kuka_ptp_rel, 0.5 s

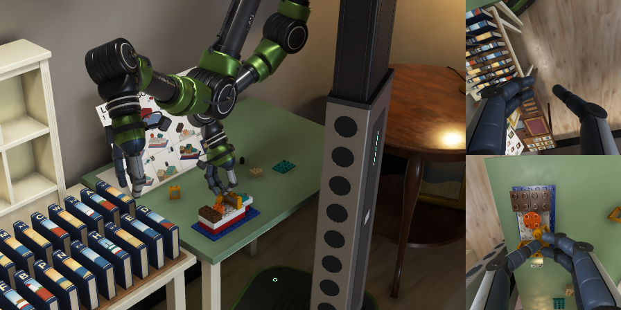R joints -64 16 52 41 -79 67, 205 202 838, -1 2 -100, 96 -28 -2, 0, tips 0 -12 143, 12 6 145, -12 2 141. L joints 80 31 97 -35 -102 -136, 111 781 1228, 0 0 -100, -77 64 0, 28, tips 0 23 145, 12 -22 147, -12 -21 146. Torso joints 831. Base. Camera -533 1718 1967, 36 -78 -51, -91 -42 1

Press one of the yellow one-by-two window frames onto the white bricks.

R: PTP_REL {A1 -0.15, A2 -2.02, A3 7.41, A4 -0.68, A5 -3.96, A6 3.63}
R: SET_thumb({thumb_x 0.0, thumb_y -1.6, thumb_z -0.7})
R: SET_middle({middle_x 0.0, middle_y -3.9, middle_z -2.9})
L: PTP_REL {A1 0.11, A2 -0.11, A3 0.31, A4 0.07, A5 -0.09, A6 -0.14}
L: GRIP(27.6)
